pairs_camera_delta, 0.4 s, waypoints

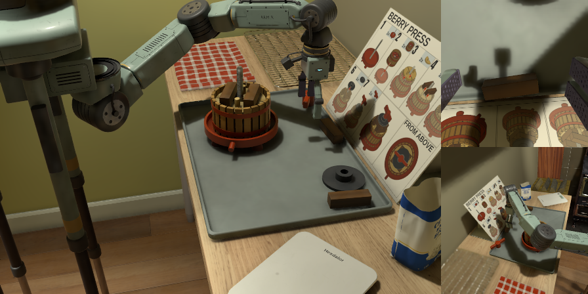R 241 -111 1354, 3 83 55, -9 -55 83, 109. Base. Camera 772, -4 -83 -56

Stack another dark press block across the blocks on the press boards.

position x=+58 y=+37 z=+22 rotation rx=-0.1 ry=-7.2 rz=-5.8 | base forward=+0 left=+0 turn_left=+0.0
